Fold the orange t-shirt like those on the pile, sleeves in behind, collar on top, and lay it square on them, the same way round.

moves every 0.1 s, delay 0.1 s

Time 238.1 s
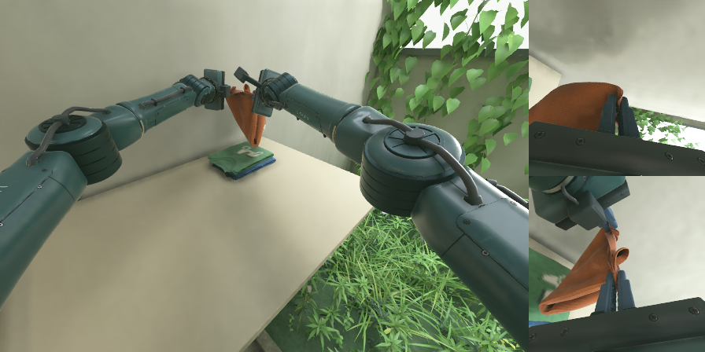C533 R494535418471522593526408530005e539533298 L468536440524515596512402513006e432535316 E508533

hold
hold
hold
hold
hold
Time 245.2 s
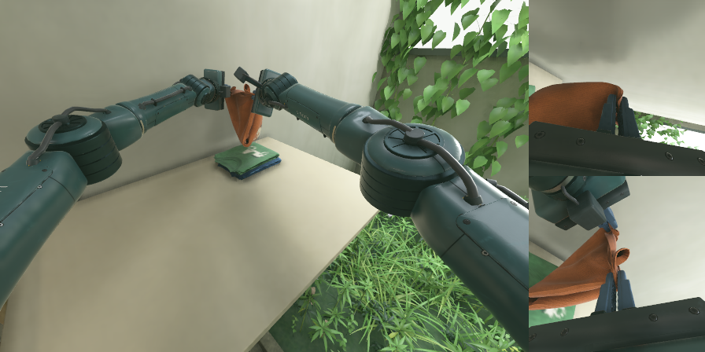C533 R494535418471522593526408530005e539533298 L468536440524516596512402513006e432535316 E508533

hold
hold
hold
hold
hold
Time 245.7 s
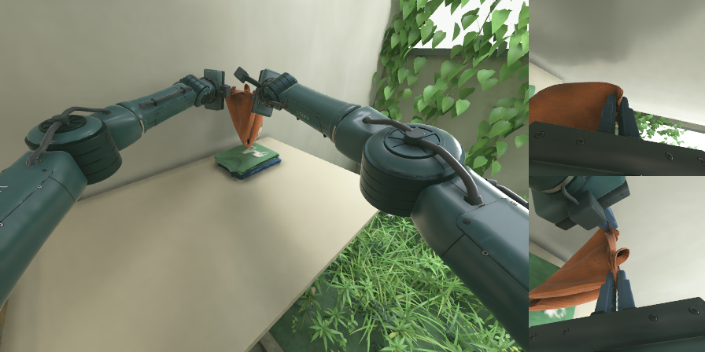C533 R494535418471522593526408530005e539533298 L468536440524516596512402513006e432535316 E508533

hold
R491501491500499499500 L492501491
R484502483501499498500e522483501 L483501482499500500500
R482502479501499498500e519482499 L477501477499499500500
R481502479501498499500 L480501477499499501500
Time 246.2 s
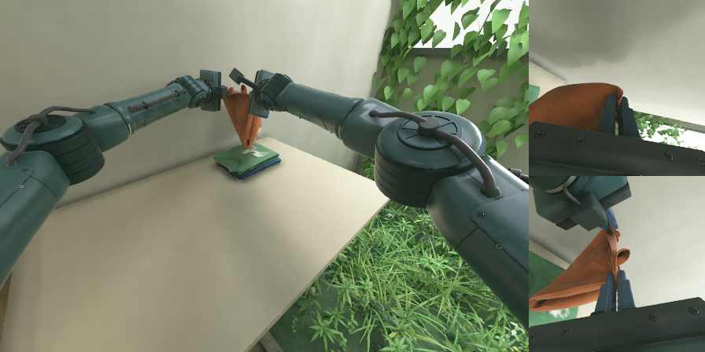C533 R491535414471522593524407529005e543529298 L465537437523516596512402514006e423534315 E508533

R482502480501498499500 L480502478499500501500
R481502480501499499500 L479501478498500500500
R479502478501499498500 L477501476
R464502462501497499500 L462501460498500501500
R446501444501495501500e494485494 L443502442497501502500
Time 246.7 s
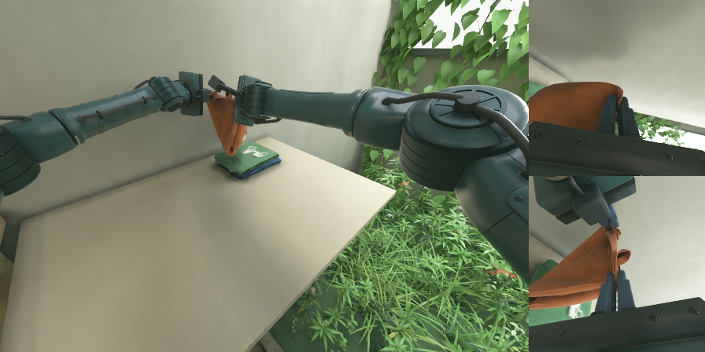C533 R478536402469520593521406527005e547521296 L452538422522519596512402517006e398536303 E508533

R437500437501494501500e484487493 L434500435497502501500
R439500443501493501500e478492493 L438501441498503500500
R483501485500496500500 L481501482
R539500536499501499500 L537501533501500499500
R574502566499504498500 L573502563502499499500e558492566
